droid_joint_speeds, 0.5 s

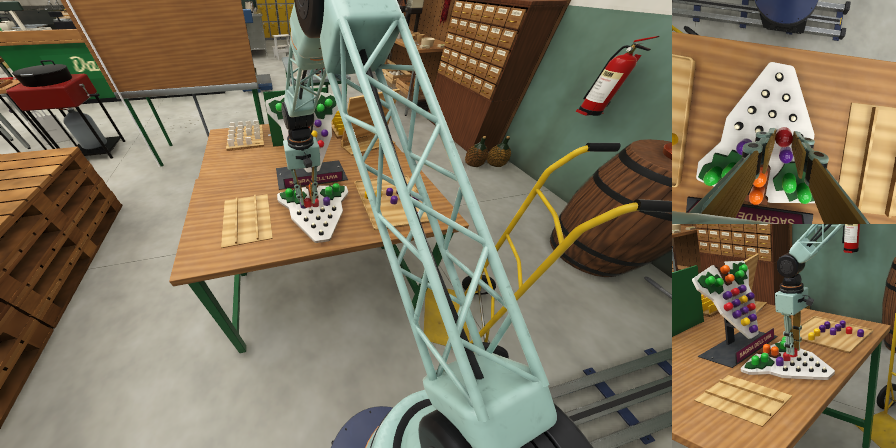R joints -8 49 88 -1 44 8, 892 114 931, -1 -1 -100, 0 100 -1, 33. Torso joints 158. Camera 60 191 1591, 69 -17 -70, -23 -97 0

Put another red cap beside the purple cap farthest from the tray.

[-0.07, 0.07, -0.09, 0.00, 0.02, 0.07, 1.00, 0.000]
